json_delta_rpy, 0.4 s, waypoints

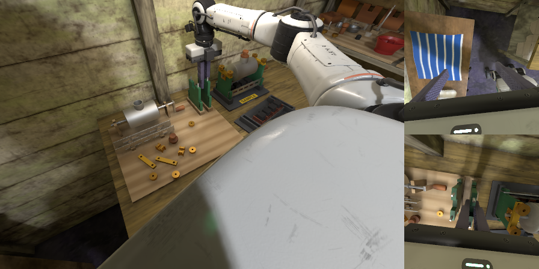R 552 -508 117, 0 0 -100, -25 -97 0, 11. L 466 397 295, 0 0 -100, 0 -100 0, 128. Base. Head -46 50. Camera 124 -56 527, 45 -46 -77, -72 -70 0

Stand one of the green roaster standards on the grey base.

{"right": {"position": {"x": -59.5, "y": -8.0, "z": 42.6}, "rotation": {"roll": 0.3, "pitch": 0.2, "yaw": 0.0}, "grip": 0.00}, "left": {"position": {"x": 0.1, "y": 0.4, "z": -0.2}}, "base": {"forward": -0.1, "left": -0.1, "turn_left": 0.0}, "head": {"pan": 0.3, "tilt": -0.1}}
